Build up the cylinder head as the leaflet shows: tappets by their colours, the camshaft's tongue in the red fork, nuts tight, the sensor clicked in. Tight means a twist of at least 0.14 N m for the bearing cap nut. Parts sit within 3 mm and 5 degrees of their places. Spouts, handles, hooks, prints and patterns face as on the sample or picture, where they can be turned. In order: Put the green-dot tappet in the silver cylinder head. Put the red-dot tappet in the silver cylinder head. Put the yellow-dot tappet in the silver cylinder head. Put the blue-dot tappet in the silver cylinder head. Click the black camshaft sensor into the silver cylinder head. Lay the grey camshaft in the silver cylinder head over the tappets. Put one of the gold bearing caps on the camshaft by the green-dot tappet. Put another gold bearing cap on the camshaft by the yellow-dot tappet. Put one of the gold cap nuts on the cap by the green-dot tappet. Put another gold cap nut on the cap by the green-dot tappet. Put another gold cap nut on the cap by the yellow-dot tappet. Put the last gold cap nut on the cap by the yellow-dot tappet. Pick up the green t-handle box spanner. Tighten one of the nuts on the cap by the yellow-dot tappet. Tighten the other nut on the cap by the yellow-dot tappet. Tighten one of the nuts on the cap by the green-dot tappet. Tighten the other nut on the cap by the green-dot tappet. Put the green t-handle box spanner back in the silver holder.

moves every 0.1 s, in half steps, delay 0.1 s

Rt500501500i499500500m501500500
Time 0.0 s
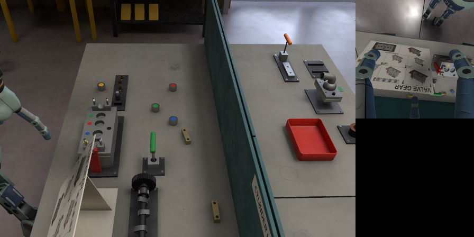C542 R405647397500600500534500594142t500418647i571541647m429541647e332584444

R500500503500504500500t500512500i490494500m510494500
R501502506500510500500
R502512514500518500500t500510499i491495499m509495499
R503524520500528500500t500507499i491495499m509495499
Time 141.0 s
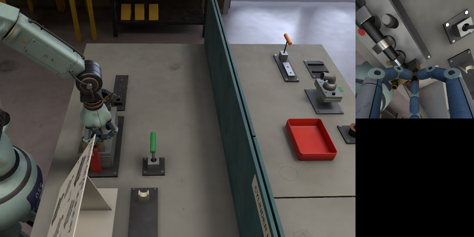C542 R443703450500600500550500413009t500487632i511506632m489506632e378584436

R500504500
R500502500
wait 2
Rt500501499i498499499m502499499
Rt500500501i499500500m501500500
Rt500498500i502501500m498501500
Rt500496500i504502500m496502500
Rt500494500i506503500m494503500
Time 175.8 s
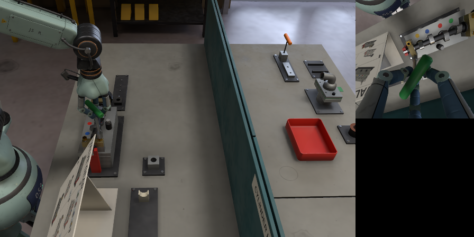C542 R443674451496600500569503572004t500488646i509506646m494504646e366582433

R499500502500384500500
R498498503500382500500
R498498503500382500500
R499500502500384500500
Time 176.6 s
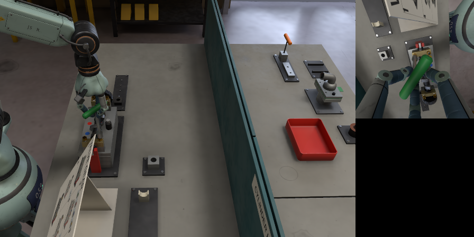C542 R443674451501600495417503556004t500488646i509506646m494504646e364582432

R500500500
hold
hold
R498502499497500500500
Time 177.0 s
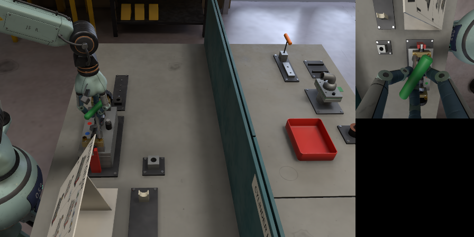C542 R443674451501600495412503547004t500488646i509506646m494504646e364582432

R500506497496500499500
R500508497
R500508500500508500500
R500506500500548500500
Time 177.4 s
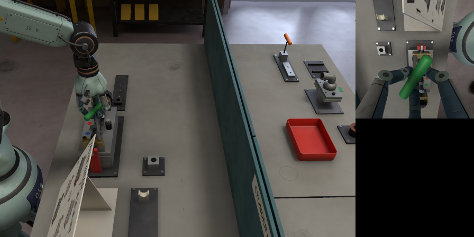C542 R442675451501600494412504546004t500488646i509506646m494504646e364582432

R502506501500592500500
R503508500500614500500
R503508500500612500500
R501508498500586500500
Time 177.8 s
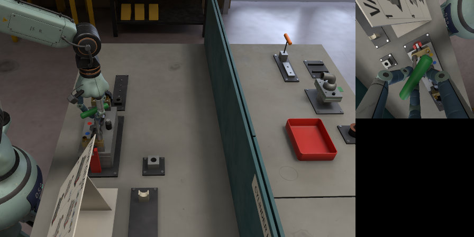C542 R443676451498600494450504587004t500488646i509506646m494504646e366582433

R501508498500556500500
R501506498502544501500
R500506500502542501500
R500508500499540502500
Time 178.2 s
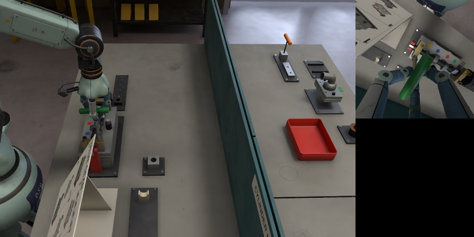C542 R443676451495600496498504600004t500488646i509506646m494504646e368582433

R501508498499544502500
R501506498500572500500
R500506497500600500500
R500508497500614500500
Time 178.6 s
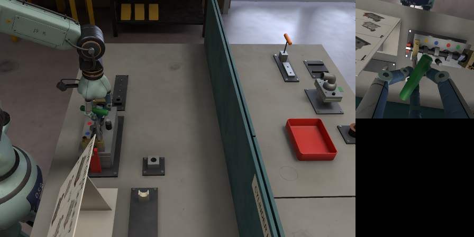C542 R443676451494600498538504592004t500488646i509506646m494504646e368582434

R500508497500618500500
R497506498500616500500
R497506498500616500500
R498508499500618500500
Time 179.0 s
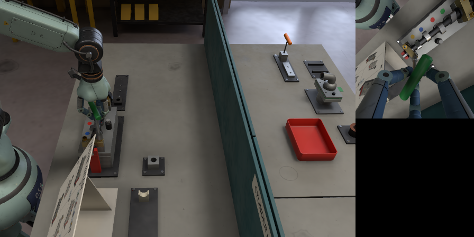C542 R443676450495600503595504531004t500488646i509506646m494504646e367582434

R498508499500614500500
R498506499500586500500
R498506499500556500500
R498500499501542498500
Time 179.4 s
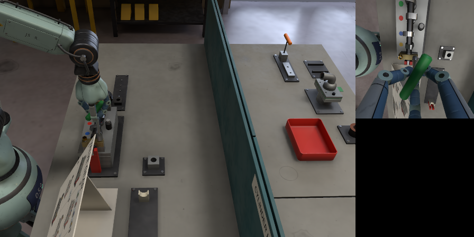C542 R443677450498600506590504456004t500488646i509506646m494504646e364582433

R498500499501540498500
R500500500500538500500
R500500500500544500500
R499500502500572500500
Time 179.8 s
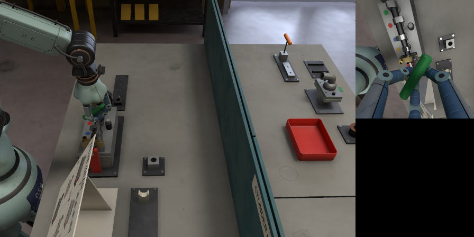C542 R443677450501600507572504431004t500488646i509506646m494504646e363582433

R497500500500594500500
R497498500500580500500
R497498500500554500500
R499500502500542500500
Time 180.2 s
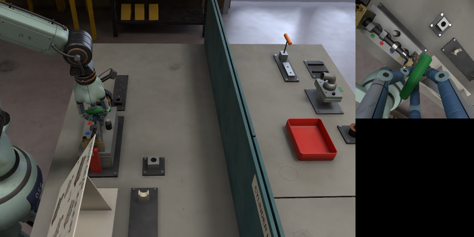C542 R442677450504600505523504403004t500488646i509506646m494504646e361582433

R500500500500540500500
R500500500500538500500
R499500502500544500500t501514493i491488493m505496497
R499500502500570500500
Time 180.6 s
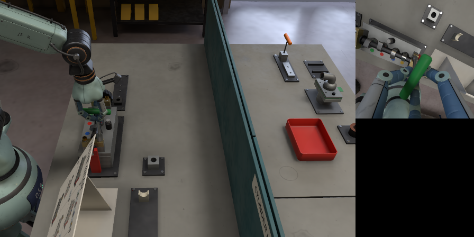C542 R442677450506600504492504400004t500488646i509506646m494504646e360582432

R499500502500594500500
R500500503500580500500
R500500503500556500500
R500500500500542500500
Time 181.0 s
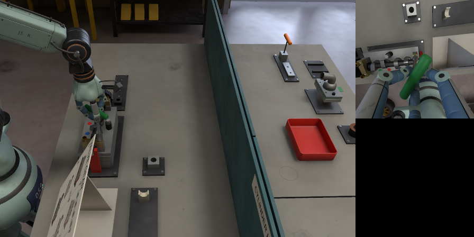C542 R442677450507600500439504421004t500488646i509506646m494504646e360582432

R500500500500540500500
R500500500500538500500
R500498500500534500500
R499490502500522500500
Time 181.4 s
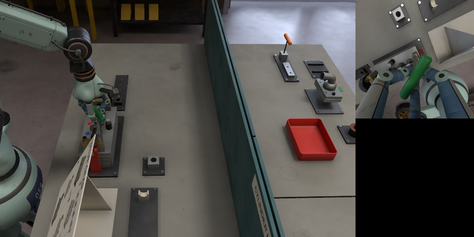C542 R442677450506600498418504443004t500488646i509506646m494504646e361582432

R500482500500500500500
R500484500500452500500
R501494498500406500500
R501498498500386500500
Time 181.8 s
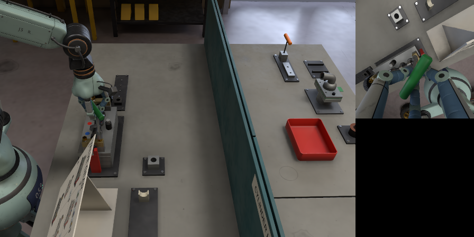C542 R442675450506600498421504438004t500488646i509506646m494504646e359582431

R500500497500382500500
R500500497500384500500
R502500497500384500500
R504498498500384500500
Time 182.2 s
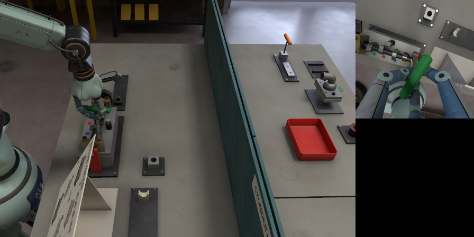C542 R442675450505600504496504400004t500488646i509506646m494504646e359582432

R503498500500382500500
R502500501500384500500
R503500500500382500500
R503500500499382502500
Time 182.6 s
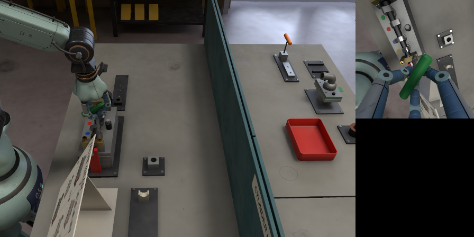C542 R443675450501600507574504433004t500488646i509506646m494504646e362582433

R502500501499384502500
R500500503502384501500
R502498501502382501500
R502500501500382500500
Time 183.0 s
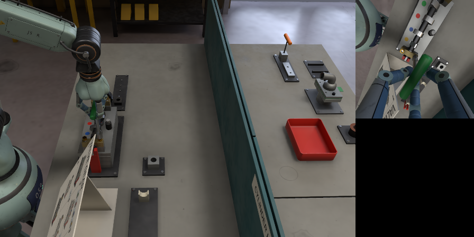C542 R443675450495600505599504515004t500488646i509506646m494504646e366582434

R500500503500384500500
R499498504500384500500
R499498502500384500500
R499500502500382500500
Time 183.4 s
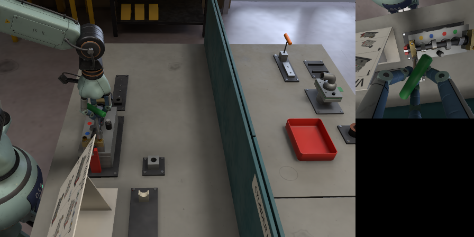C542 R443675451493600499551504586004t500488646i509506646m494504646e368582434

R499500502500384500500
R499498502500382500500
R496498502500384500500
R497500500500382500500
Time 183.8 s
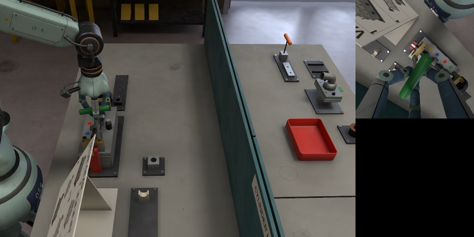C542 R443674451497600494466504594004t500488646i509506646m494504646e367582433

R497500500500392500500
R498498499500432500500
R498498499500476500500
R500500500500496500500
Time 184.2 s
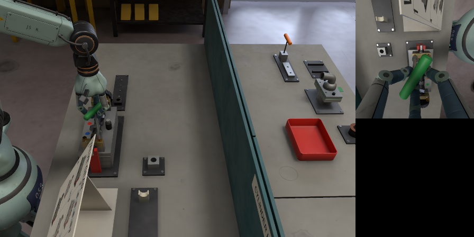C542 R442674451501600493412504547004t500488646i509506646m494504646e364582432

hold
hold
R502506501
R500512503497510500500
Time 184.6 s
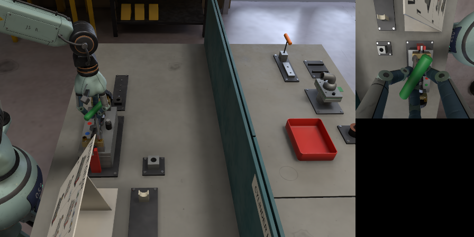C542 R442675451502600494411504546004t500488646i509506646m494504646e364582432

R502510501497548500500
R503506500500586500500
R503504500500604500500
R501504498500606500500
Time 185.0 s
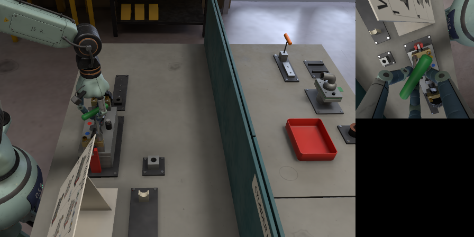C542 R443677451498600493439505579004t500488646i509506646m494504646e366582433

R501502498500608500500
R501500498500608500500
R501500498500608500500
R501500498500608500500
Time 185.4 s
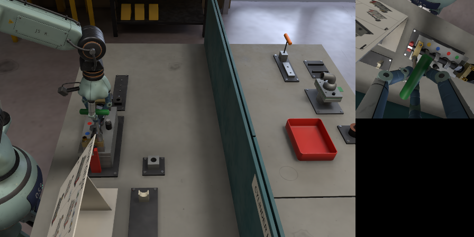C542 R443677451493600496516505599004t500488646i509506646m494504646e369582434

R500500497500610500500
R500500497500608500500
R498500499500608500500
R498500499500606500500
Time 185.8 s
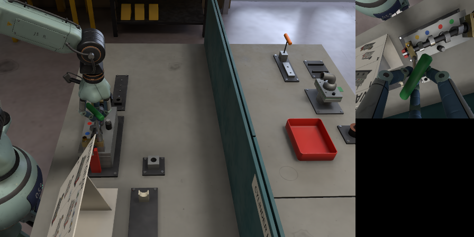C542 R443677451493600502583505556004t500488646i509506646m494504646e369582434

R498500499500608500500
R500500497500608500500
R498500499500608500500
R497500500500608500500
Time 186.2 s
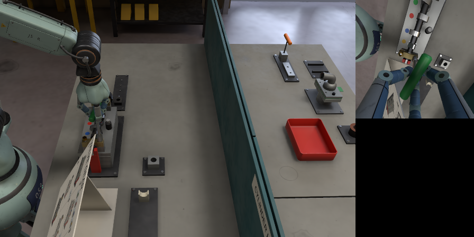C542 R443677450497600507597505478004t500488646i509506646m494504646e366582434

R497500500500608500500
R498500499498606499500
R497500500500608500500
R499498502500608500500
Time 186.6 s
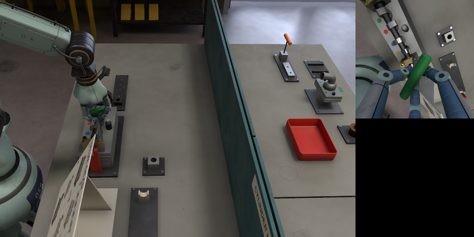C542 R443677450503600507550504414004t500488646i509506646m494504646e362582433

R497498500500606500500
R499498502500600500500
R499490502500562500500
R500482500500514500500
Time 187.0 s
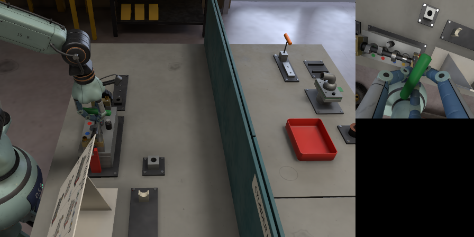C542 R442677450506600503479505402004t500488646i509506646m494504646e360582432

R500484500500456500500
R501494498500410500500
R501500498500390500500
R503500500500388500500
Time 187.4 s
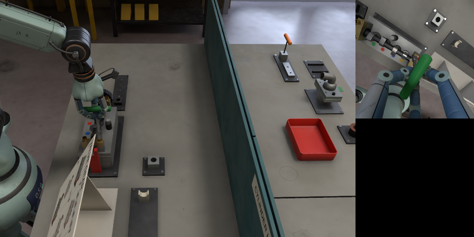C542 R442675450505600506520505402004t500488646i509506646m494504646e359582432

R503500500500388500500
R503500500500386500500
R503500500500386500500
R503500500500386500500
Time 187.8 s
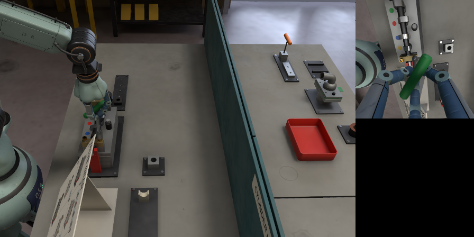C542 R443675450499600507587504451004t500488646i509506646m494504646e363582433

R502500501502386501500
R500498503502394501500
R502498501500434500500
hold
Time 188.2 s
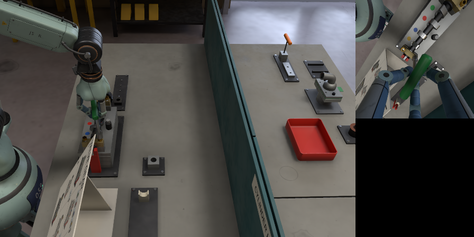C542 R443675451494600505596504528004t500488646i509506646m494504646e367582434

R500500500500496500500
hold
hold
R501502496500502503500
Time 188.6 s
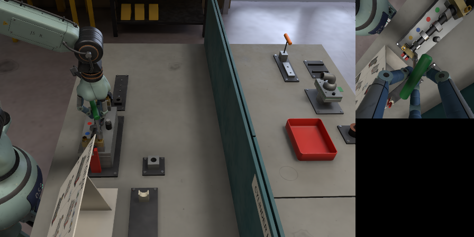C542 R443675451494600505595504532004t500488646i509506646m494504646e367582434

R502504494
R502506497
R501508498500502500500
R498508499500508500500
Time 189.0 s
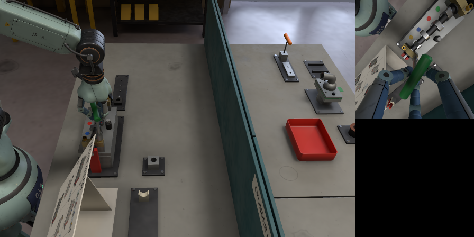C542 R443676450493600505595506531004t500488646i509506646m494504646e368582434

R498506499500512500500
R500504500500508500500
hold
hold
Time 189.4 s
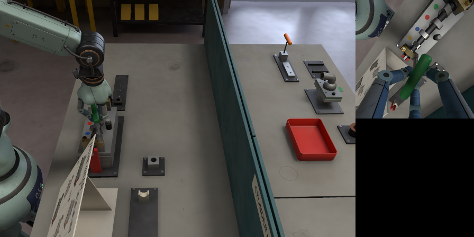C542 R443678450493600505597506525004t500488646i509506646m494504646e369582434

hold
R500500500500524500500t501521488i482483486m513491491
R498502499500546500500t501526483i476480479m520487485
R498502499500554500500t501526482i475479478
R498500499500554500500t501526482
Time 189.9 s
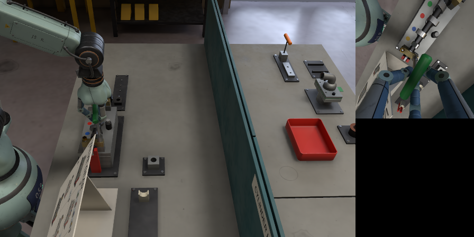C542 R443678450494600506599506509003t500489646i509506646m495504646e368582434

R500500500500554500500t501525484
R500500500501554498500t501525484i476480480
R497500500501554498500t501525484i476479479m518487486
R497500500500554500500t501525483i475479478
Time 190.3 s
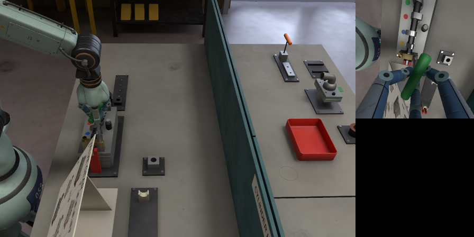C542 R443678449497600509595506468003t500489646i509506646m496505646e366582434

R500500500500554500500t501525483i476479478m517486486
R502500501500552500500t502525483i476480479
R500498503500540500500t502525483
R500500500500496500500t502526483i475480478m515486487
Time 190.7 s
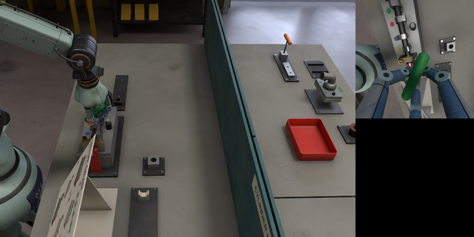C542 R443678449500600509575506434003t500489646i509505646m497505645e364582434

Rt502526483m511484489
Rt502526483i476481480m510484490
Rt502526483i475481479
Rt502526483m510483490
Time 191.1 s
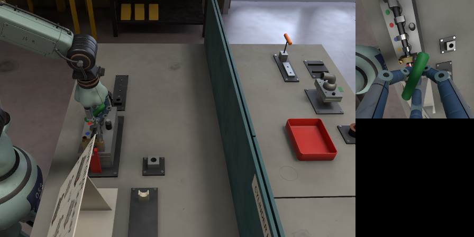C542 R443678449500600510576506436003t500488646i509505646m499506644e364582434

Rt502525483i477482481m508484491
R502498501500486500500t502522486i481484485m504486494
R502498501500470500500t502520488i483486487m501487496
R502494501500470500500t502518490i485486489m500488497
R500490500500480500500t502517490i487487490m500489497
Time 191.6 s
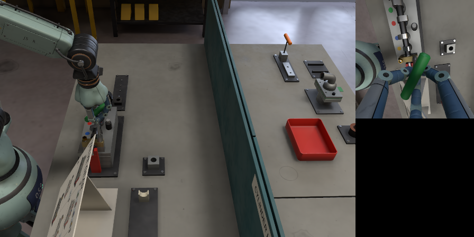C542 R443678450499600510583506445003t500488646i509505646m498506645e364582434

R500484500500486500500t501516491i488487491m501490497
R498478499500488500500t501516491i489487491m501490497
R497480500500478500500t501516492i490488492
R496486499500462500500t501515492m501491497
